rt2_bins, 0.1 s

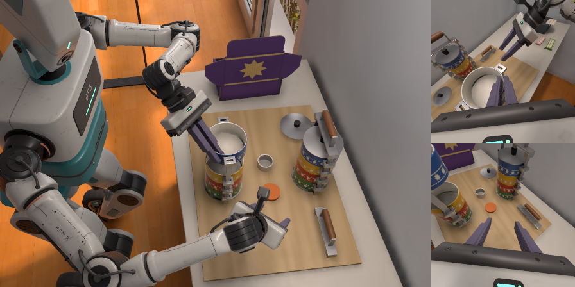R 649 -197 143, 33 58 -75, 87 -50 0, 67. L 491 -89 233, 60 -37 -71, -53 -85 0, 8. Base. Camera 529 -725 1176, -4 58 -81, 99 10 2

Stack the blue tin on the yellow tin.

0 128 128 128 128 128 128 122 128 128 123 128 128 128 254 128 128 128
